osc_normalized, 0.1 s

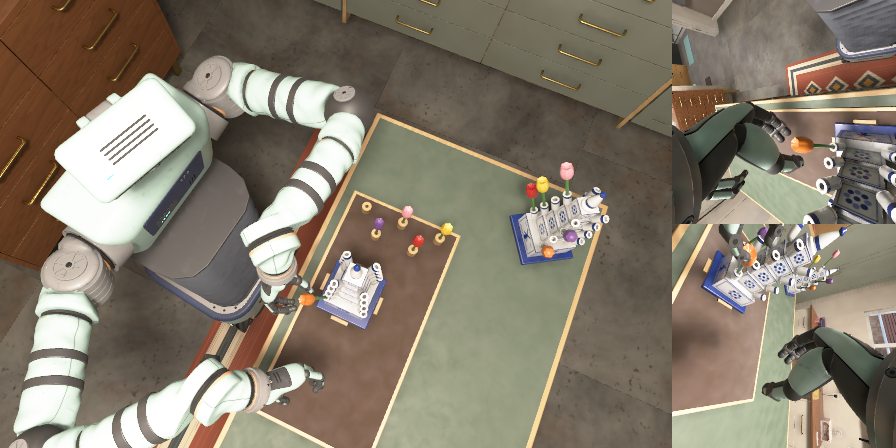R 552 -191 204, 36 -21 -91, 50 87 0, 41, tips 12 12 105, 18 66 106, 3 66 105. L 463 -51 197, 58 20 -79, 38 79 48, 32, tips 12 -17 105, 18 -62 105, 3 -62 106. Base. Camera 590 -129 1102, -15 25 -96, 86 52 0

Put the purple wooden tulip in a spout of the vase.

[0.000, 0.000, 0.000, 0.000, 0.000, 0.000, -0.02, 0.000, 0.000, 0.000, 0.000, 0.000, 0.000, 0.000, 0.000, 0.000, -0.025, 0.090, 0.022, -0.044, 0.015, 0.045, 0.20, 0.000, 0.000, 0.000, 0.000, 0.000, 0.000, 0.000, 0.000, 0.000, 0.000, 0.000, 0.000]
